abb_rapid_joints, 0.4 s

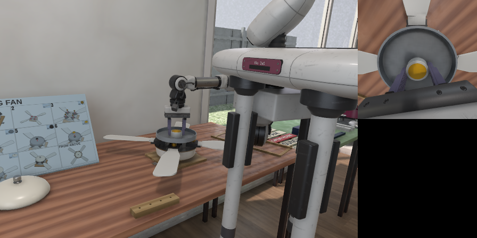R joints 38 110 -74 129 -65 90 111, 535 181 128, 0 0 -100, 30 96 0, 51. Torso joints 507. Base. Camera -510 637 490, 88 -39 -25, -40 -92 4
MoveAbsJ [38.2,110.0,-73.7,128.8,-64.7,89.6,110.6], vmax, fine, tool0;
g_MoveTo 51.5;
Set_torso [507.0];
Set_base [0.0,0.0,0.0];

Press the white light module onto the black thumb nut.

MoveAbsJ [38.1,110.0,-73.8,128.8,-64.6,89.6,110.6], vmax, fine, tool0;
g_MoveTo 67.5;
Set_base [-0.1,0.0,0.0];
